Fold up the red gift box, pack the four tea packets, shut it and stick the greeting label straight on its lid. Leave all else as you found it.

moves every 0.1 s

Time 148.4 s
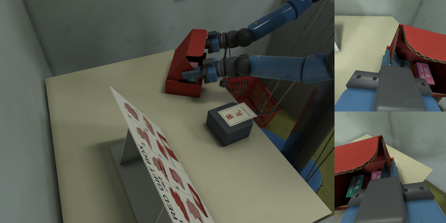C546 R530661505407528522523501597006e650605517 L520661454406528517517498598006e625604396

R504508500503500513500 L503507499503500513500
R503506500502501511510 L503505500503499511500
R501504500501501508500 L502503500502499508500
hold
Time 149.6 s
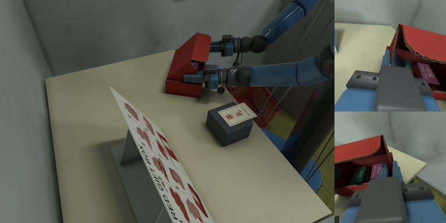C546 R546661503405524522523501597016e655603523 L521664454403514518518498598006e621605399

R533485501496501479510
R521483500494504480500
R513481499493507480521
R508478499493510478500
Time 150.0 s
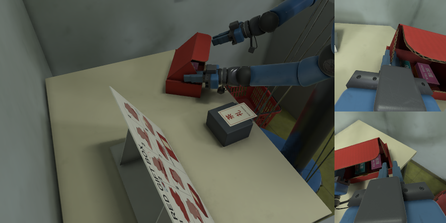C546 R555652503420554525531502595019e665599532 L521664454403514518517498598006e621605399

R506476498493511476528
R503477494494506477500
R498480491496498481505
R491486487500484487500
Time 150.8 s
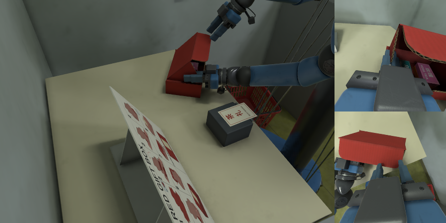C546 R547640491443582495479491597045e657603519 L521664454403514518517498598006e621605399

R483495479505461497500
R484495479505461496500
R484495479505461496500
R485495480505462496500
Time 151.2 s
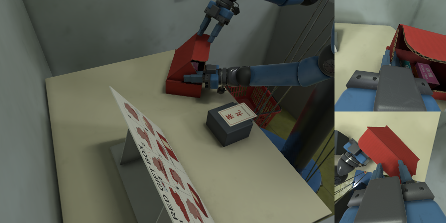C546 R540638482458586471428487568045e644605513 L521664454403514518517498598006e621605399

R486495481505462496500
R487497483504464496500
R489500486504470497500
R494508491503481498500
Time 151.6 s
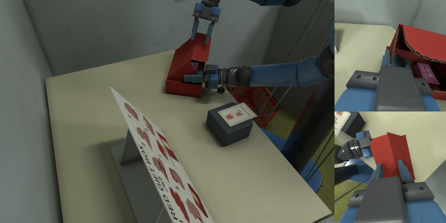C546 R535638475479590461404489525045e625605510 L521664454403514518517498598006e621605399

R498515496501491499500
R500515499500497500500
R500510500
R501506500
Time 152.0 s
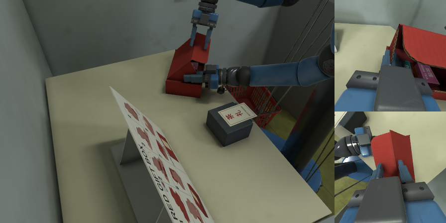C546 R535643474482590461403489521045e623605510 L521664454403514518517498598006e621605399

hold
hold
R500500500
L500499500500500500510
hold
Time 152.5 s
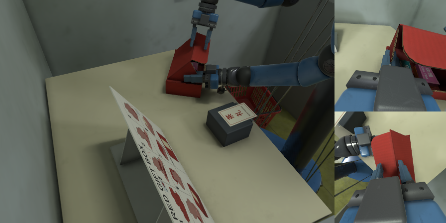C546 R535644474482590461403489521045e623605510 L521664454403514518518498598007e621605399

hold
hold
L501500500
L507499499
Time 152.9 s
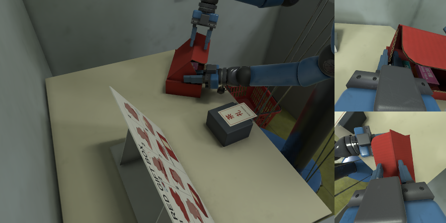C546 R535644474482590461403489521045e623605510 L521663454403514518517497598016e621605399

L515497497
L524494494499500498500
L532493491498501495500
L534491486497501488500
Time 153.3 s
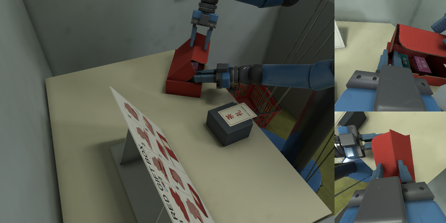C546 R535644474482590461403489521045e623605510 L533661451404521518518499598016e626603389

L532489481496500481500
L519487478496497478500
L504487477497493478500
L494486476498489478500
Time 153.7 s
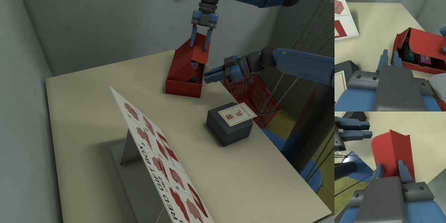C546 R535644474482590461403489521046e623605510 L539655440415551509510499599016e636598377

L489486475498487476500
L483488478500485476496
L474493487503481478500
L465499497505476479493
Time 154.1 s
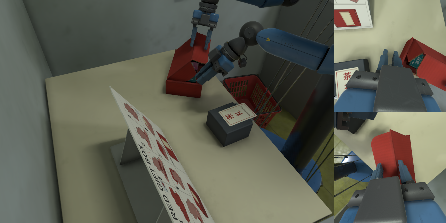C546 R535644474481590461403489521046e623605510 L530651433437577492483497599011e636602391

L457504505506472480500
L454506510506471482497
L454506512507471483500
L460505514506480485500
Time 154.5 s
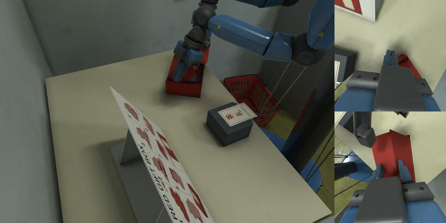C546 R535644474482590461403489521046e623605510 L510654437467592480443497582001e605605411

L471503518503499489500
L482503522501518494500
L490504525501533498500
L495505528501541500500
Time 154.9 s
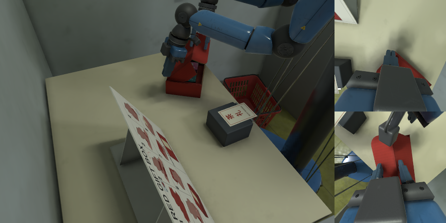C546 R535644474482590461403489521046e623605510 L502656447470595492473500596001e591602417

L497504528500542500500
L497504528500543500500
L496504529500543500500
L497505528500543500500
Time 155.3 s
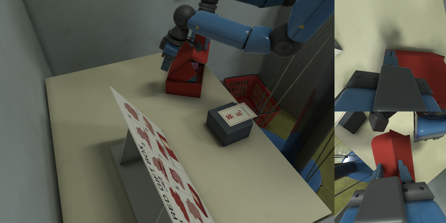C546 R535644474482590461403489521045e623605510 L501658460472595511537500593001e590602418

L498505527501543500500
L499504527501543500500
L499504527500543501500
L499504526500543501500
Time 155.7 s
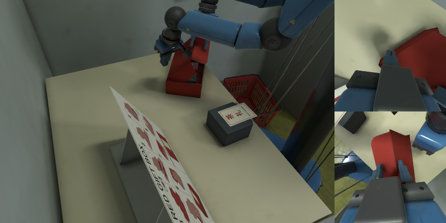C546 R535644474482590461403489521045e623605510 L500660472484595526586500551001e583599421

L500504526500543500500
L500505525500542500500
L501507523500539500500
L504511517500532500500
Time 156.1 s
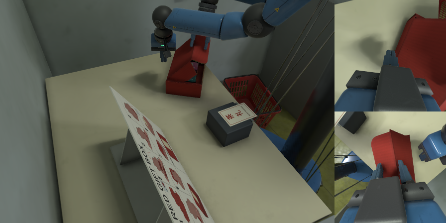C546 R535644474482590461403489521046e623605510 L501663483502595531600500493001e571592428

L507518509500520500500
L510523502500509500500
L512521498
L512516497
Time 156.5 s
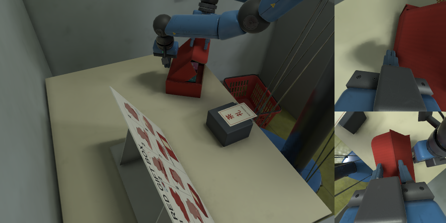C546 R535644474482590461403489521046e623605510 L505672483507595530598500480001e568590431

L509509498
L506503499
hold
hold
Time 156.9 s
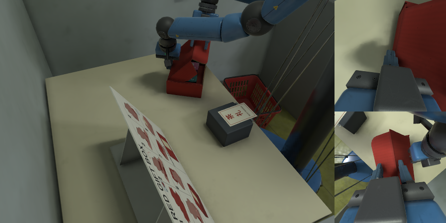C546 R535644474482590461403489521046e623605510 L507673483506595530598501480000e570591430

hold
R499505500
R499509500
R499513501
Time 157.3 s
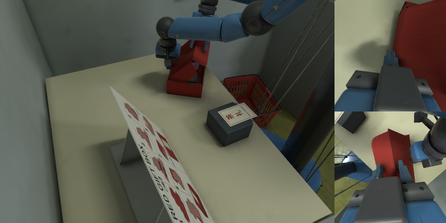C546 R535646474482590461403489521046e623605510 L507673483506595530598501480000e570591430

R497516501
R495517501
R494516501
R493515502
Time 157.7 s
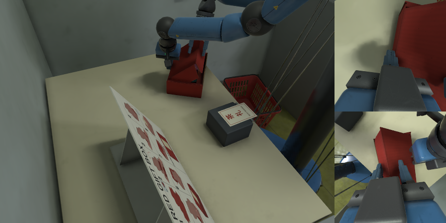C546 R533652475482590461403490521046e623605510 L507673483506595530598501480000e570591430

R493515502
R498514501
R504513500
R508515499500500500497
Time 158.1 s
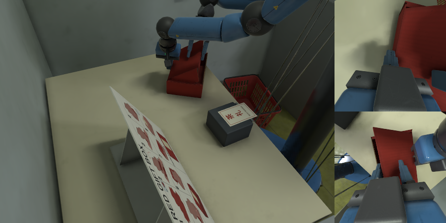C546 R533657475481590461403489521047e623605510 L507673483506595530598501480000e570591430

R510515498500500499510
R511516498500500497500
R512517498500500494513
R510518498499500494500
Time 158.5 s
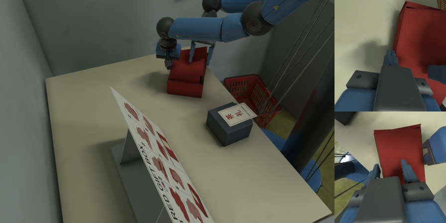C546 R537663474484590461403491521062e626605510 L507674483506595530598500480001e570591430

R506516499499500496500
R504515499
R503513499
R502510499
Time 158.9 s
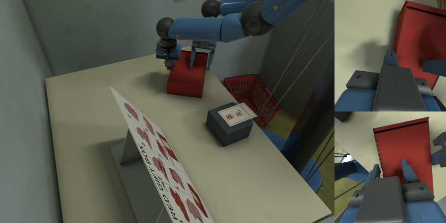C546 R538669474485590460402493521062e625605510 L507674483506595530598500480001e570591430

R502507500
R502507500
L500500500
hold
hold
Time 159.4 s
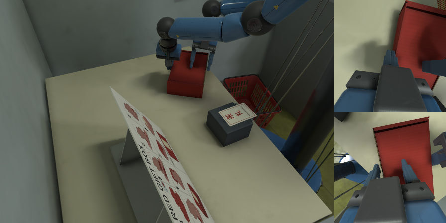C546 R538669474484590460402492521062e625605510 L507674483506595530598500480001e570591430

R502498500 L498492500
R503490502500502497500 L497484500500500500500
R508478510500510498500 L497474498500499503500
R515472520500520498500 L501468494498497507507
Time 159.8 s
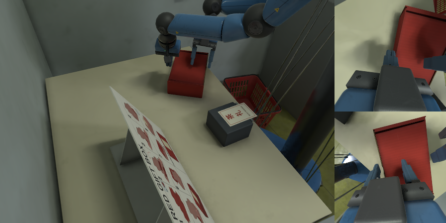C546 R540664476484591461404494527062e628605511 L506667483504595530598502481001e573593428

R521474526499527498500 L507470487496493514500
R524479531500530498500 L513475481495491520500
R526481534500533498500 L516476477494489523511
R528479539500537497500 L517473472493487527500
